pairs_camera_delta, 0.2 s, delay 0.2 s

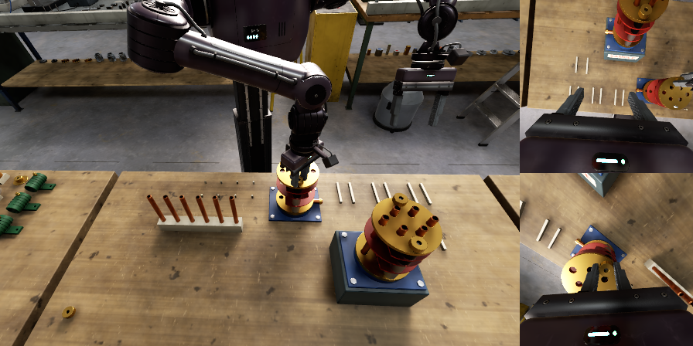R 111 18 703, 4 66 75, -76 51 -41, 27. L 379 -129 614, 2 91 42, -100 -1 7, 82. Base. Camera 736, -4 -67 -75

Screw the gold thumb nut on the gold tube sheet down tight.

R: position x=+0 y=+0 z=+1 rotation rx=+2.2 ry=+35.5 rz=+39.8 grip=-27 | L: position x=+0 y=+0 z=+0 | base forward=+0 left=+0 turn_left=+0.0
